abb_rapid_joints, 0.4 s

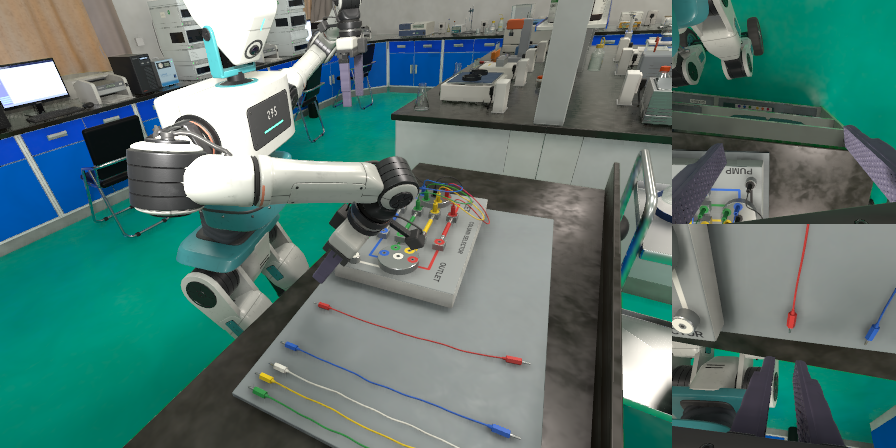R joints 111 49 -120 93 -51 98 48, 355 -271 110, -55 11 -83, -20 -98 0, 21. L joints 158 73 -112 123 -49 115 -124, 261 320 305, 0 0 -100, 0 100 0, 128. Torso joints 304. Base. Camera 583 -778 558, -31 79 -52, 95 31 -8
T_ROB_R: MoveAbsJ [110.8,49.3,-120.3,92.7,-51.2,98.2,48.2], vmax, fine, tool0;
T_ROB_R: g_MoveTo 20.7;
T_ROB_L: MoveAbsJ [157.6,73.0,-111.7,123.2,-48.7,114.9,-124.1], vmax, fine, tool0;
T_ROB_L: g_MoveTo 128.0;
Set_torso [303.8];
Set_base [0.0,0.0,0.0];

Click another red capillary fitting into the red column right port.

T_ROB_R: MoveAbsJ [110.1,49.2,-120.6,92.1,-51.4,98.8,47.0], vmax, fine, tool0;
